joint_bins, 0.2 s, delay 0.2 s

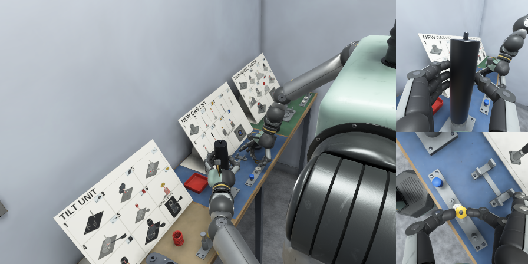R joints 47 71 -82 90 -39 6 131, 465 -387 41, 20 38 -90, 88 -47 -1, 17, tips 0 -20 129, 23 95 135, 0 15 131, -23 94 136. L joints 2 5 -34 90 -25 3 94, 505 -175 196, 51 -86 0, -86 -51 0, 42, tips 0 31 144, 23 -29 146, 0 -29 146, -23 -29 146. Torso joints 825. Base. Camera 71 464 828, 53 -65 -54, -81 -57 -12

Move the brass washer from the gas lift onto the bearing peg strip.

128 128 128 128 128 128 128 3 128 128 128 128 128 128 128 128 128 128 128 128 128 128 128 128 128 128 128 56 128 128 128 128 128 128 128 128 128 128 128 128 128 128 128 128
